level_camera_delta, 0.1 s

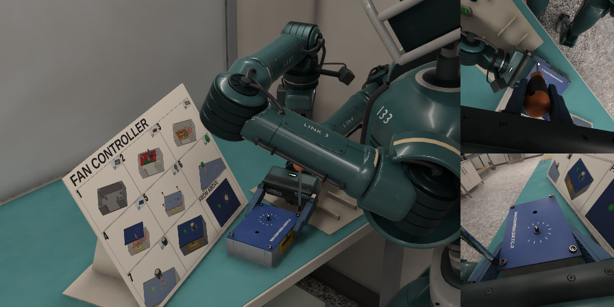R 70 903 1304, -46 40 -80, -87 0 50, 100. L 123 719 1311, 3 100 0, -18 0 -98, 33. Base. Camera 1783, -1 49 87, 100 2 0

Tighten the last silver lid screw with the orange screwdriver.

R500500500500500500490 L499492501500448500467 B500500500
